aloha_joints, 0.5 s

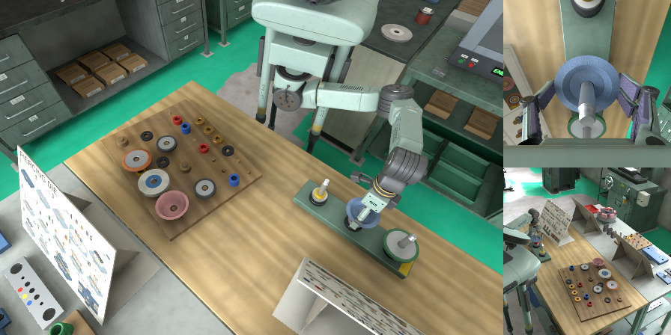R joints -91 105 74 92 73 105 103, 601 348 109, 0 0 -100, -95 31 0, 98. Torso joints 582. Base. Camera 1059 138 835, -54 -17 -82, -37 93 5
[-1.588, 1.839, 1.298, 1.602, 1.282, 1.824, 1.796, 0.81, 0.582, 0.000, 0.000, 0.000]

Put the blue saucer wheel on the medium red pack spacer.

[-1.593, 1.821, 1.312, 1.621, 1.298, 1.805, 1.791, 0.93, 0.582, 0.000, 0.000, 0.000]
